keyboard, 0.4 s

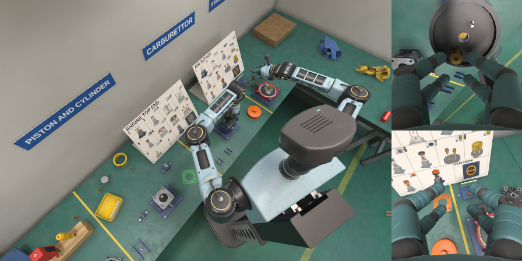R 354 892 829, -43 67 61, 82 0 57, 32, tips 19 -24 131, 19 24 131, -19 24 131, -19 -24 131. L 181 953 545, -4 99 -12, 97 0 -25, 26, tips 19 20 130, 19 -22 131, -19 -18 130, -19 18 130. Base. Camera 1144, 0 90 44, 100 0 0

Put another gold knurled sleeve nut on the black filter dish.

R> a6 r3 x1 L> r6 x1 thumb 0 -4 0 index 0 2 0 ring 0 1 1
